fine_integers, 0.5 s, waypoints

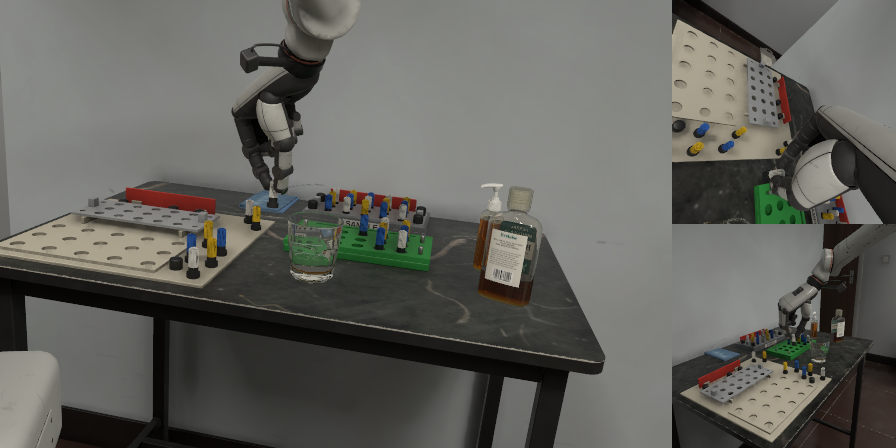R 652 -336 873, 7 -21 -97, 87 49 -4, 0, tips 22 51 176, 22 82 178, 9 62 99, -14 58 88, -30 57 80. Base. Camera -288 -203 1078, 93 -24 -27, -22 -97 9
65177,-33566,87322,14845,25633,-2238,7,2156,5100,17614,2245,8246,17786,892,6229,9914,-1393,5825,8793,-2995,5679,7950,0,0,0

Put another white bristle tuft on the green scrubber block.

66132,-46187,86427,16017,25660,-2586,21,2198,5416,17526,2334,8006,17680,882,6203,9869,-1407,5846,8745,-2939,5678,7956,-3,3,-1
